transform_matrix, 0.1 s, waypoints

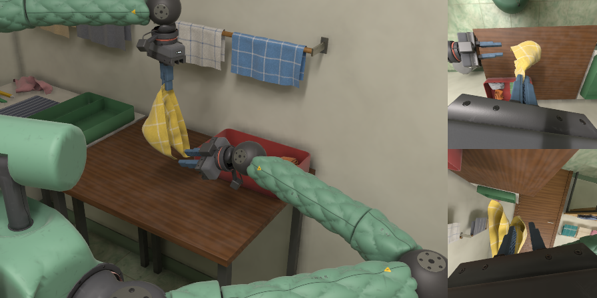R 606 48 200, 0 95 -31, -90 -14 -41, 27. L 642 138 381, 1 0 -100, 24 97 0, 2. Camera -357 -710 903, 73 48 -48, 56 -83 2
right matrix: 0.428 -0.904 -0.003 0.606 -0.277 -0.135 0.951 0.048 -0.860 -0.407 -0.309 0.200; gripper: 0.027
left matrix: -0.971 0.239 0.006 0.642 0.239 0.971 -0.001 0.138 -0.006 0.000 -1.000 0.381; gripper: 0.002

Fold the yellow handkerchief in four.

right matrix: 0.548 -0.836 -0.005 0.605 -0.253 -0.172 0.952 0.060 -0.797 -0.521 -0.306 0.198
left matrix: -0.971 0.239 0.007 0.642 0.239 0.971 -0.002 0.138 -0.007 0.000 -1.000 0.382; gripper: 0.003
